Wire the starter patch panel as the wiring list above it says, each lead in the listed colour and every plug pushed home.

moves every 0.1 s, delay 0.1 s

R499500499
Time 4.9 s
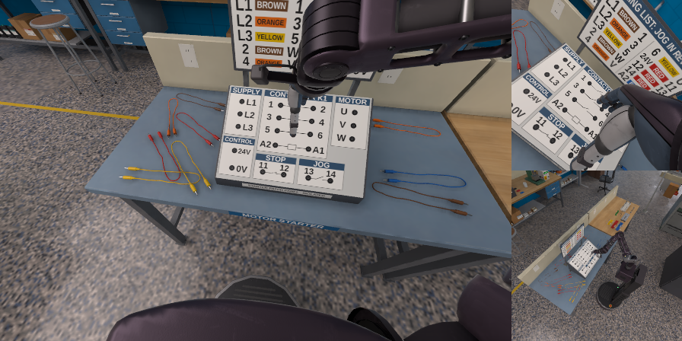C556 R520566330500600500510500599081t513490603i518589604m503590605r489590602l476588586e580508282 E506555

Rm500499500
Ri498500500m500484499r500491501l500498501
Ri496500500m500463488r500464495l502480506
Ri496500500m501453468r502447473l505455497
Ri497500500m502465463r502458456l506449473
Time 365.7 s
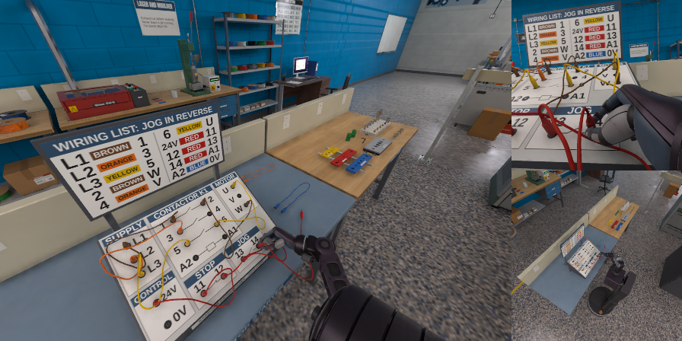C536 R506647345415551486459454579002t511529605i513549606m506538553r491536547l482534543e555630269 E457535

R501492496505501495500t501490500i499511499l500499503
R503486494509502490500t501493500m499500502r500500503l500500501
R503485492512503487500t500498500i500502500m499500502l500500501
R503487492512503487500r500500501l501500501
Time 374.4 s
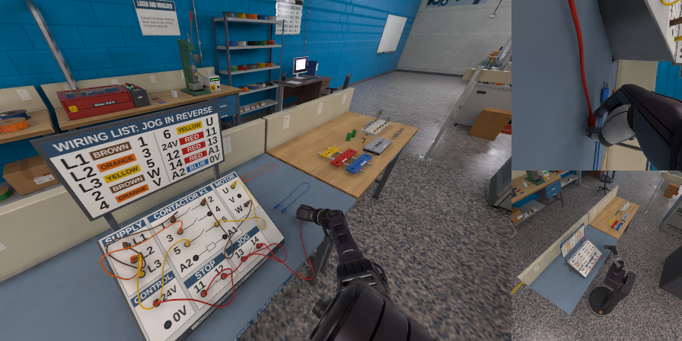C536 R552666396510568573402494519000t512531604i514551606m505537557r492534551l482533546e560615300 E457535

R499494496498500500500t503518493i503480491r500500498
R497480491496500502500t503520492i503478490m500500498r500500498l500500498
R494464484494500506500t503517493i504482492m500501498r500501498l500501498
R490456475489500511500t502512496i502488496
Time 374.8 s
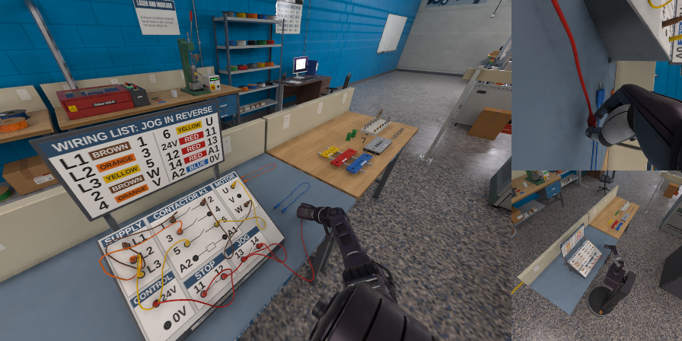C536 R551661393509571570402493519000t511530604i513550605m505537554r492534549l482533544e563615297 E457535

R488455469486500513500t502514495i500486494
R487455467485500514500t505515495i497484494r499501499l500501499
R486458466485500515500t506518493i502482492
R486459465485500515500t506520492i504480491
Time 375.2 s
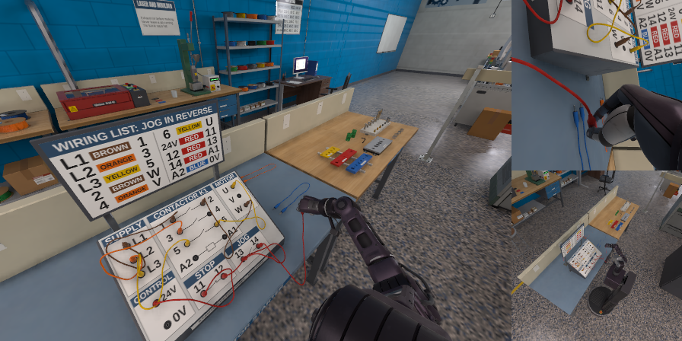C536 R547644381496583556405480522001t510530604i513550606m505538553r492535547l482535543e575611289 E457535

R485460464485500515500t505521492i504479491r500501500
R483461463485500515500t505521491i502480491
R479464464485500515500
R474467464485499515500
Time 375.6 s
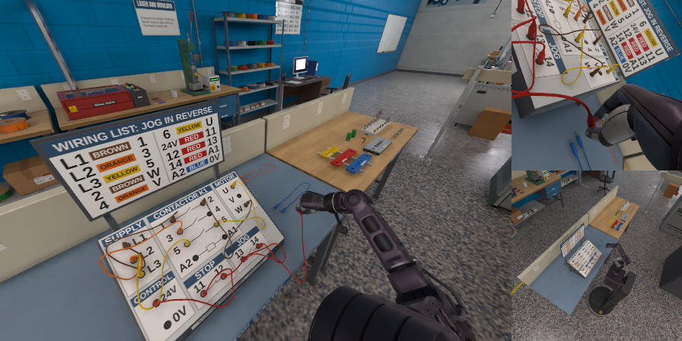C536 R540628366478590538410467528001t511530604i513549605m505538553r492536547l482535542e582607282 E457535

R468471466485499515500
R463476469484500514500
R457483473484500514500
R452490477485500515500
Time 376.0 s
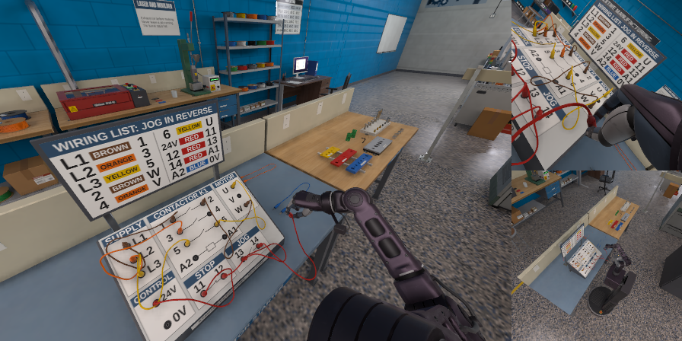C536 R527618352461590518418457537001t511530604i513549605m505538553r492536547l482535542e584607278 E457535

R449498483485500515500
R447504487485500515500
R447509491485500515500
R446513493485500515500
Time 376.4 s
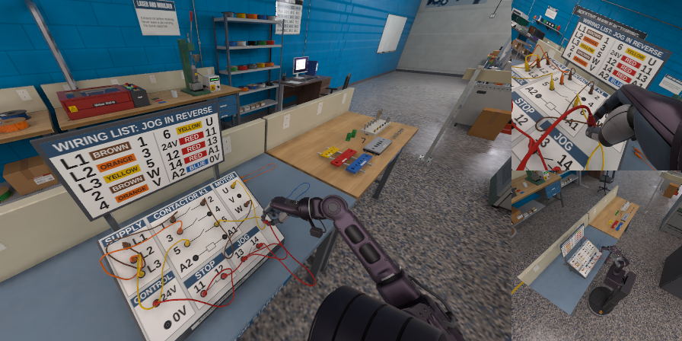C536 R506617344443582499427450547001t511530604i513549605m505538553r492536547l482535542e579612279 E457535

R448518496486500514500
R451523499486500513500
R459525502488500511500
R469526505491501508500
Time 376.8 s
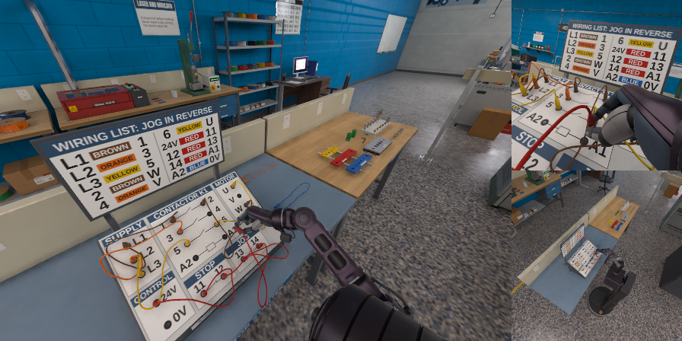C536 R485624342429568484437448557001t511530604i513549605m505538553r492536547l482535542e567620282 E457535

R481520505495501505500
R492510503
Rt503518493i503482492
Rt502512496i502488496m500500499
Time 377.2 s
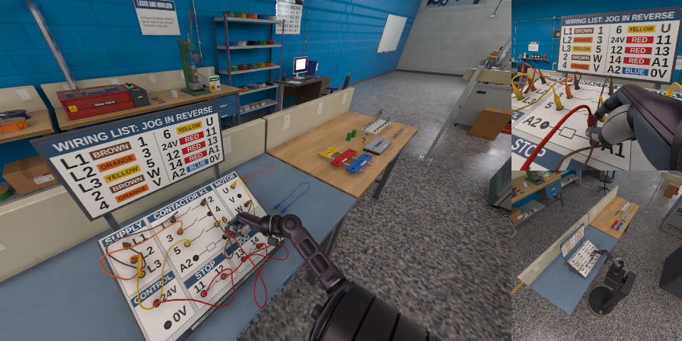C536 R479631344424562480441448561001t511530604i513549605m505538553r492536547l482535542e559625283 E457535

Rt502510497i501490497
hold
hold
Ri502489496
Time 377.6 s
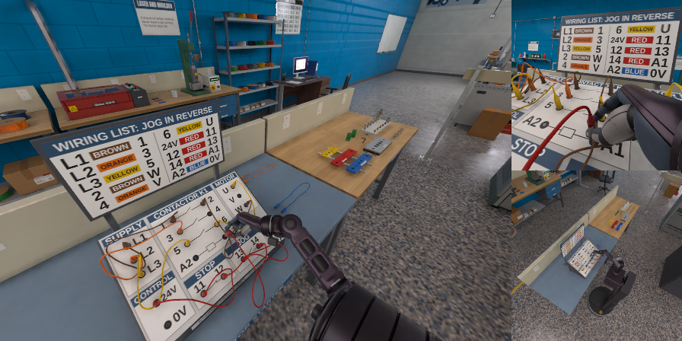C536 R479631344425562480441448561002t511529604i513550606m505538552r492536547l482535542e559625283 E457535

hold
hold
hold
hold
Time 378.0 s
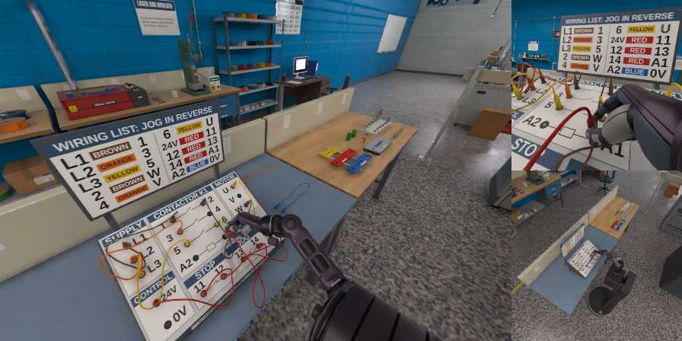C536 R479631344425562480441448561002t511529604i513549605m505538552r492536547l482535542e559625283 E457535

hold
R499500501496500496500
R498501502493500493500
R498501502494500494500
R497502501
